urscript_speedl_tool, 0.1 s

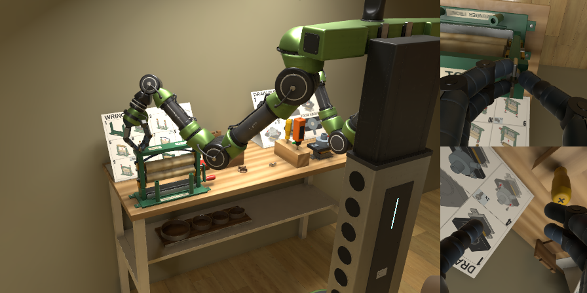R 372 557 1852, -19 93 32, -20 29 -94, 60, tips 0 -39 145, 12 38 146, -12 38 147. L -294 598 1365, 4 100 2, -89 5 -46, 5, tips 0 14 145, 12 -8 147, -12 -8 147. Base. Camera 840, 0 40 92, 100 -1 0

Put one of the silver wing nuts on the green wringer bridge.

speedl(in_tool([0.000, 0.000, 0.000, 0.00, 0.00, 0.00]), a=5) # right
rq_move(132) # right
set_thumb([0.000, 0.000, 0.000]) # right
set_index([0.000, 0.000, 0.000]) # right
set_middle([0.000, 0.000, 0.000]) # right
speedl(in_tool([-0.004, -0.008, 0.001, -0.02, -0.04, -0.10]), a=5) # left
rq_move(255) # left
set_thumb([0.000, 0.000, 0.000]) # left
set_index([0.000, 0.000, 0.000]) # left
set_middle([0.000, 0.000, 0.000]) # left
set_base([0.000, 0.000, 0.00])
